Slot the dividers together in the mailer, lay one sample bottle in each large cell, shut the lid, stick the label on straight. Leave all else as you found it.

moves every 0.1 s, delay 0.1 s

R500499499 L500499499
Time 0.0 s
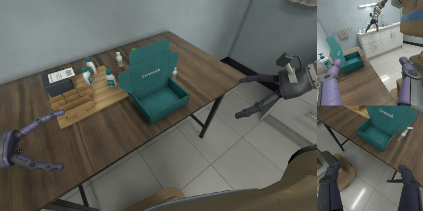C550 R565582324439573530539494592126t500426646i500574647e623495259 L436588293596507528527519406126t500575646i500426647e374575216 E476550

R500497499 L500497499
R500493499e503498499 L500493499e501496501
R500488499e504494498 L500488499e502491502
R500482499e505489499 L500483499e503485502
R501478498e504485499 L500478498e503482502
R500474499e504482497 L500474498e502479502
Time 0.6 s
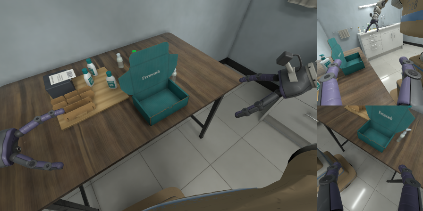C550 R565582325439573530539494592126t500426646i500574647e624497259 L435587293596507528527519406126t500575646i500426647e375575217 E476550

R500473499e503481497 L501472499e501478502
R500476499e502482499 L501476499e501479502
R500478499e502482500 L500478499e502480502
R500477499e503482500 L500478499e502479502
R500477499e503481500 L500477499e501478502
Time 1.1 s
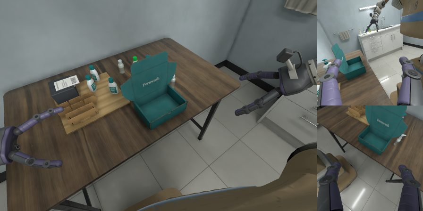C550 R565580326439573530539494592126t500426646i500574647e625498258 L435586294596507528527519406126t500575646i500426647e375576218 E476550

R500478499e502481501 L500477499e501478501
R500479498e502482501 L500479498e501480501
R500478499e502482500 L500478499e502480502
R500478499e502482501 L500478499e502480502
R500477499e502481501 L500477499e501479502
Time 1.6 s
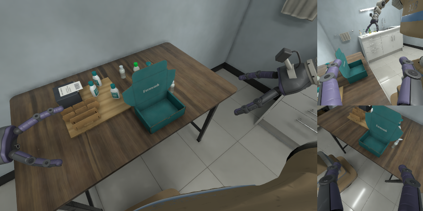C550 R565580326439573530539494592126t500426646i500574647e626499258 L435586295596507528527519406126t500575646i500426647e375576219 E476550

R500478498e502481501 L500479498e501479501
R500477498e502480501 L500478498e501478501
R500476499e502480501 L500476499e501478501
R500477499e501481501 L500477499e501479502
R500478499e502481501 L500478499e501479502
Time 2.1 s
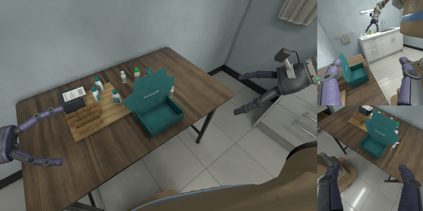C550 R564581327439573530539494592126t500426646i500574647e627501258 L435586295596507528527519406126t500575646i500426647e376577220 E476550

R500478499e502481502 L500478498e501479501
R500478499e502481501 L501478498e501479501
R500477499e502481501 L500477499e501479502
R500478498e502482501 L500478499e502480502
R500482498e503483503 L500481499e502480502
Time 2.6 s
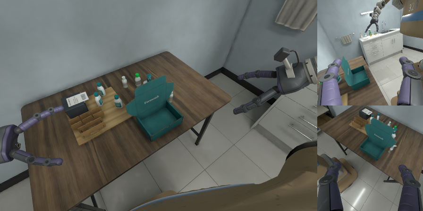C550 R564581327439573530539494592126t500426646i500574647e627502258 L434586295596507528527519406126t500575646i500426647e376577220 E476550

R500486498e503486504 L501486498e502483502
R500492499 L500493498
R500496499
hold
L500497499
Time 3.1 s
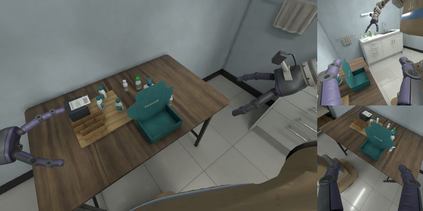C550 R564583327439573530539494592126t500426646i500574647e628503259 L434588295596507528527519405126t500575646i500426647e377578221 E476550

hold
hold
B501501497
B504503486
B508506471
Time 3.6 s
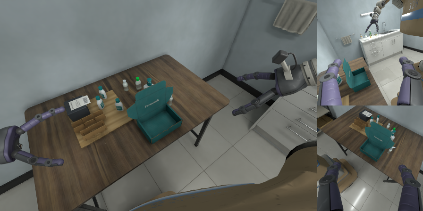C550 R564582327439573530539494592126t500426646i500574647e628503259 L434588296596507528527519406126t500575646i500426647e376578221 E476550

B513509457
B517511444
B519512434
B521514427
B522515425
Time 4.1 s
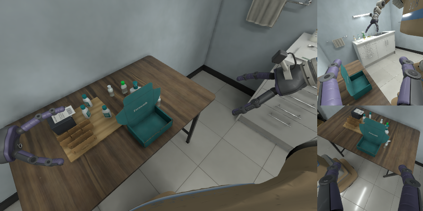C550 R564582327439573530539494592126t500426646i500574647e628503259 L434588296596507528527519406126t500575646i500426647e377578221 E476550

B522515424
B521514428
B519512436
B516510447
B511508461
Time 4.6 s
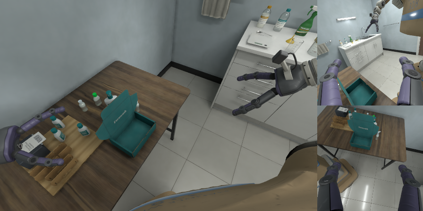C550 R564582327439573530539494592126t500426646i500574647e629503259 L435588296596507528527519405126t500575646i500426647e377578221 E476550

B507505477
hold
hold
hold
hold
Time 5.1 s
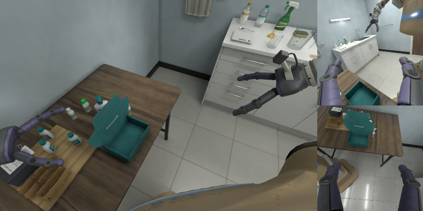C550 R564582327439573530539494592126t500426646i500574647e628503258 L435588295596507528527519405126t500575646i500426647e377578220 E476550

hold
hold
hold
hold
E504501
E524505
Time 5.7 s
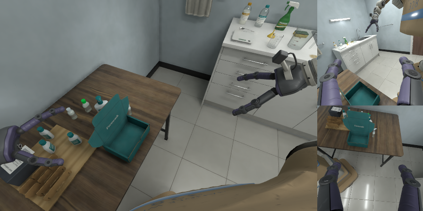C550 R564582327439573530539494592126t500426646i500574647e628503259 L434588296596507528527519406126t500575646i500426647e377578221 E476550

E555511
E589517
E609521
E610521
E591518
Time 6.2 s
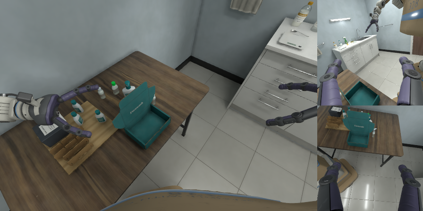C554 R590581305450573547564494577126t500426646i500574647e631502221 L457586313600507499498519402126t500575646i500426647e379577258 E493554

E558511
hold
hold
hold
hold
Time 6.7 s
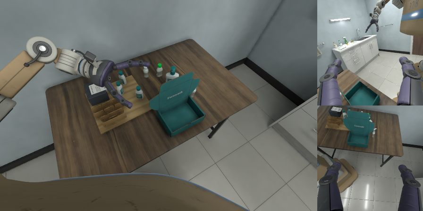C557 R609580274468573560585494553126t500426646i500574647e622501181 L485585323594507468467519407126t500575646i500426647e394575295 E511557

hold
hold
L491507500505500502500t500493500i500507500
L482515501511501504500t500488500i500512500e487484501
L474520501518501506500t500489500i500511500e480479499
L471522500523502508500t500491500i500511500
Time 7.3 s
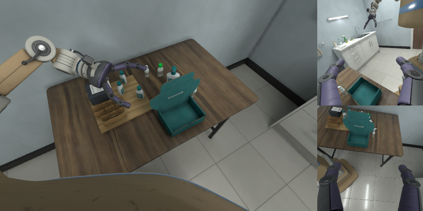C557 R609580273468573560585494552126t500426646i500574647e622501181 L481590324594514468465527410113t500565646i500435647e392573296 E512557

L470523498526503510500t500493500i500511500
L470521498527504510500t500495500i500511500
L471520498527505510500t500495500i500511500
L471519498527506510500t500494500i500511500
L471518498526507510500t500493500i500511500
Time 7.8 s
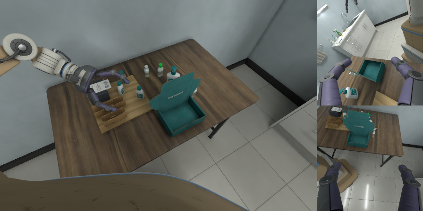C557 R609580273468573560585494552126t500426646i500574647e622501181 L466602324587542475453558433087t500555646i500451647e382564292 E512557

L472516498525507510500t500492500i500511500
L471516499525509510500t500492500i500512500
L471516500525510510500t500492500i500512500
L470516502525510510500t500492500i500512500
L469517504525511510500t500492500i500513500
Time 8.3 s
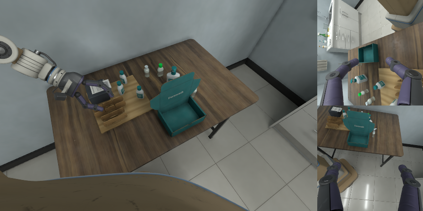C557 R609580274468573560585494552126t500426646i500574647e622501181 L450612325575565488435571473057t500542646i500469647e374556286 E512557

L469519508524512510500t500489500i500513500
L468522511524513510500t500488500i500506500
L467525516523513509500t500487500i500506500
L465529520523514510500t500487500
L466532524523515510500t500496499i500507498
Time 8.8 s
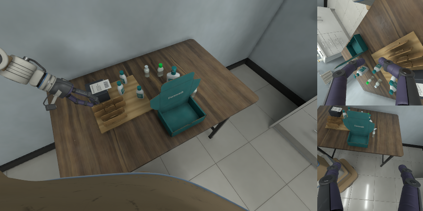C557 R609580274468573560585494552126t500426646i500574647e622501181 L433624332563578503423561518027t500525647i500482647e370553281 E512557

L467533525522516511500t500488495i500520492
L470533524520517511500t500495499i500506498
L475531524519518511500t500487496i500514494
L479528522519518512500t500503502i500494503
L482526520518519512500t500503502i500489504
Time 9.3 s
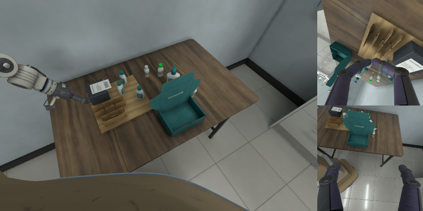C557 R609580274468573560585494552126t500426646i500574647e622501181 L418642345551585515427534559000t500511643i500497642e374558284 E512557

L485526518517520512500
L488527517516520512500i500493502
L492527512513516510500
L495524507508511506500
L498515503504506503500
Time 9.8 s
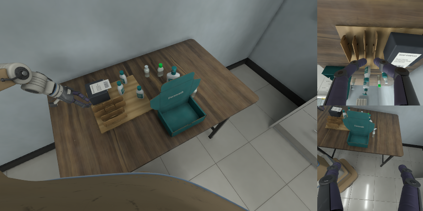C557 R609580274468573560585494552126t500426646i500574647e622501181 L411656353541588523447503585015t500516646i500485646e380563290 E512557

L500505501
hold
hold
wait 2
L500498499
L501497498
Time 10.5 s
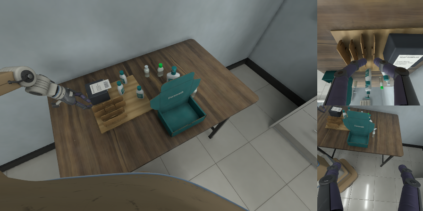C557 R609580274468573560585494552126t500426646i500574647e622501181 L410659354541588524450500586015t500516646i500485646e382566291 E512557

hold
hold
hold
L498508502
L497518505
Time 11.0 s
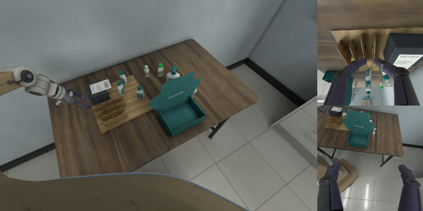C557 R609580274468573560585494552126t500426646i500574647e622501181 L411659354541588524450500586015t500516646i500485646e382565291 E512557

L498526507
L498528507
L498525505
L497520503
L497516501
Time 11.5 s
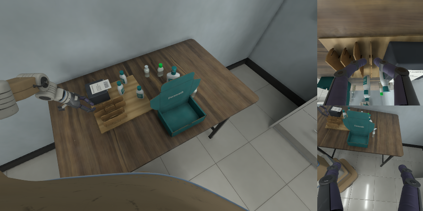C557 R609580273468573560585494552126t500426646i500574647e622501181 L409672357541588523450501587015t500516646i500485647e397573299 E512557

L498512501
L499507499500500501500
hold
L499500499
Lt500495500i500505500
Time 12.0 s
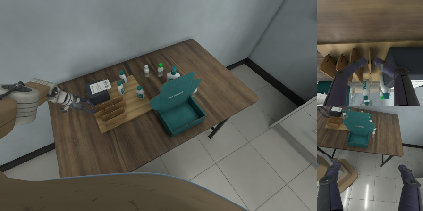C557 R609580273468573560585494552126t500426646i500574647e622501181 L409677358541588523450500587015t500516646i500485647e408580300 E512557

hold
Lt500495500i500505500
Lt500495500i500505500
Lt500496500i500505500
Lt500495500i500505500
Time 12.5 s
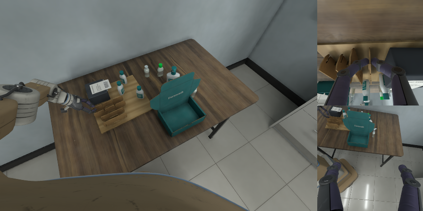C557 R609580273468573560585494552126t500426646i500574647e622501181 L409677358541588523450500587002t500509646i500491647e408580300 E512557

Lt500499499i500503498
Lt500496498i500508496
Lt500493496i500512494
Lt500492496i500512494
Lt500492496
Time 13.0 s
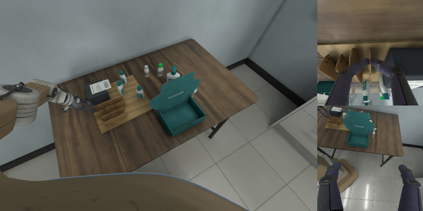C557 R609580273468573560585494552126t500426646i500574647e622501181 L409677358540588523450500587000t500508646i500493646e408580300 E512557

hold
hold
L500491498e484488502
L500481498e468478500
L502472497
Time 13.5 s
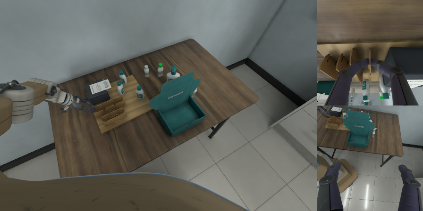C557 R609580273468573560585494552126t500426646i500574647e622501181 L409675358540588524450500586000t500507645i500493646e406578300 E512557

L505469493
L511470487500502500500
L519474481
L528479473500502499500
L535484467500502499500
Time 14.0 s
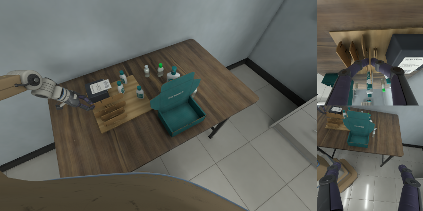C557 R609580273468573560585494552126t500426646i500574647e622501181 L414662352540589523451499587000t500507645i500493646e384568292 E512557

L538492464500503499500
L539499463
L538507464500502499500
L536512465500502499500
L532518469
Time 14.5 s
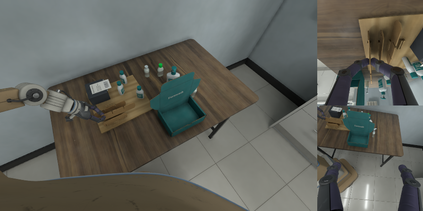C557 R609580274468573560585494552126t500426646i500574647e622501181 L433661334541589522454499589000t500507645i500493646e377567283 E512557

L525522474499501499500
L517523482500501499500
L508521491
L503513496
L501505498
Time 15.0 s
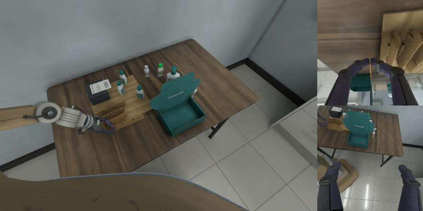C557 R609580274468573560585494552126t500426646i500574647e622501181 L443673325542588521455500589000t500507645i500493646e380575281 E512557

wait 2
L499498499
hold
L499502499500500499500
L498509499499500498500
L497513498499501498500
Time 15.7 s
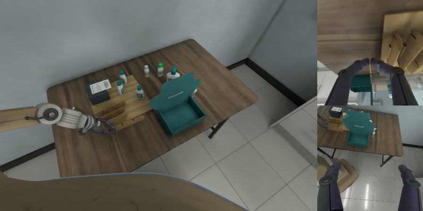C557 R609580274468573560585494552126t500426646i500574647e622501181 L443674325542588521455500589000t500507645i500493646e381576281 E512557

L498511498499501498500
L499507498
L500505499
L500504499
hold
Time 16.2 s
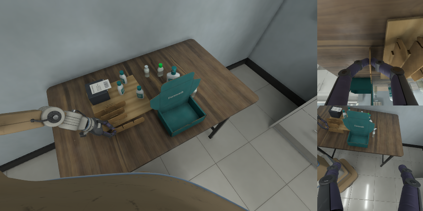C557 R609580274468573560585494552126t500426646i500574647e622501181 L442679324545587519456503590000t500507645i500493646e383579281 E512557

Lt500496499i500506498
Lt500499500i500501500
Lt500502500i500498500
Lt500504499i500496499
Lt500507500i500493500
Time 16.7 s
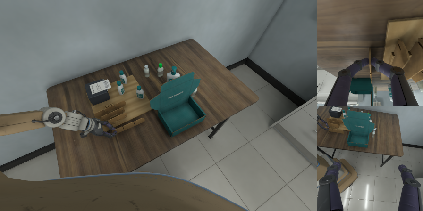C557 R609580274468573560585494552126t500426646i500574647e622501181 L442680324545587520456502590001t500509646i500491647e384579281 E512557

hold
hold
hold
hold
hold
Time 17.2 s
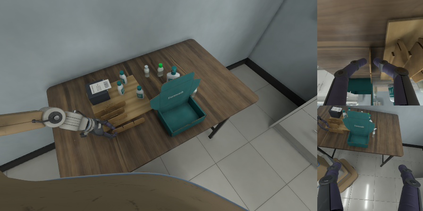C557 R609580274468573560585494552126t500426646i500574647e622501181 L442680324545587520456502590014t500515646i500485647e384579281 E512557

hold
hold
L499499499
hold
hold
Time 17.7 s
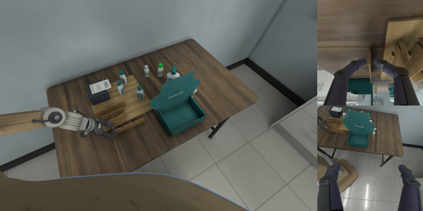C557 R609580274468573560585494552126t500426646i500574647e622501181 L442680324545587520456502590014t500516646i500485647e384579281 E512557

hold
hold
hold
hold
hold
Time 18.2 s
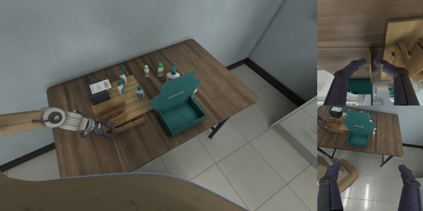C557 R609580274468573560585494552126t500426646i500574647e622501181 L442680324545587520456502590014t500516646i500485647e384579281 E512557

hold
hold
hold
L499488500
L499477501
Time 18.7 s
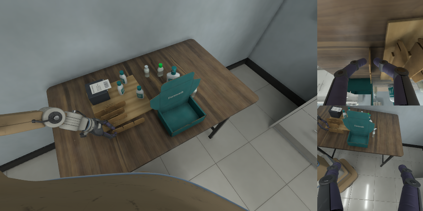C557 R609580274468573560585494552126t500426646i500574647e622501181 L442680324545587520456502590014t500516646i500485647e384579281 E512557

L497471507
L494470514500499500500
L490472528500498501500
L486477539500498501500
L484482548500498501500
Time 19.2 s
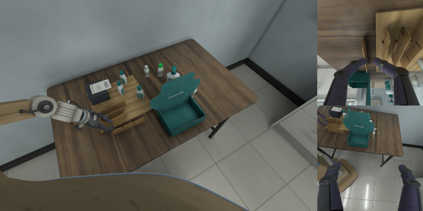C557 R609580274468573560585494552126t500426646i500574647e622501181 L440667331544588521455502589014t500516646i500485647e380572283 E512557

L484488550500497501500
L485496547500497501500
L487505538501498502500
L491512525
L494516514
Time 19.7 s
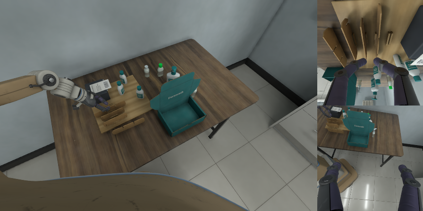C557 R609580274468573560585494552126t500426646i500574647e622501181 L432663354542588522451501587014t500516646i500485647e389571294 E512557

L497511505
L499504501
L499500499
hold
hold
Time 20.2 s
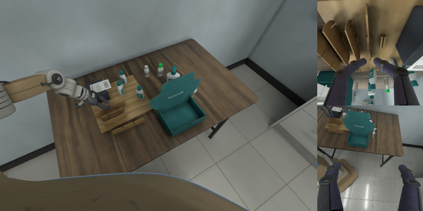C557 R609580273468573560585494552126t500426646i500574647e622501181 L431668358541588523451500587014t500516646i500485647e395573297 E512557

hold
L501509499
L502518498500499500500
L502521498
L500517499
L500510499
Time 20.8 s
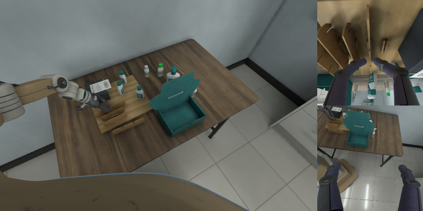C557 R609580273468573560585494552126t500426646i500574647e622501181 L431674358541588523450500587014t500516646i500485647e400577298 E512557

hold
L499499499
Lt500495500i500505500
hold
Lt500495500i500505500
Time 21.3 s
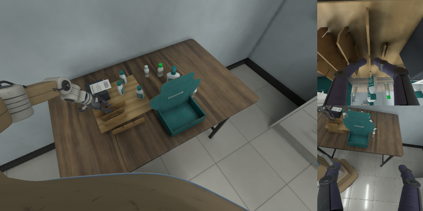C557 R609580273468573560585494552126t500426646i500574647e622501181 L431677358540588523450500587012t500515646i500485647e404578299 E512557

Lt500495500i500505500
Lt500495500i500505500
Lt500495500i500505500
Lt500498499i500504498
Lt500496497i500509495
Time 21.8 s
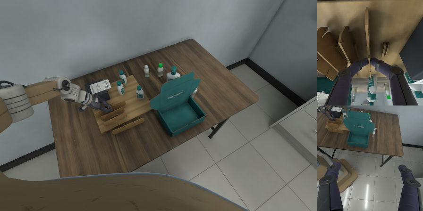C557 R609580273468573560585494552126t500426646i500574647e622501181 L431677358540588523450500587000t500508647i500491648e403578299 E512557

Lt500493496i500513493
Lt500492496
hold
hold
L500490499
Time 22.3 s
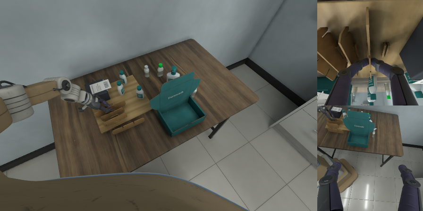C557 R609580273468573560585494552126t500426646i500574647e622501181 L431677358540588523450500587000t500507646i500493646e404578299 E512557

L500480498
L502472496
L505471492
L512471486
L519474477500501499500
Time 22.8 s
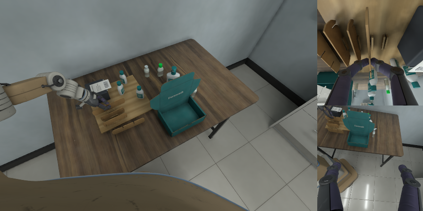C557 R609580273468573560585494552126t500426646i500574647e622501181 L432668357540589524450500586000t500507645i500493646e394574296 E512557

L526481468
L531487462
L534495459500501499500e492502489
L535502457e497506491
L534506458
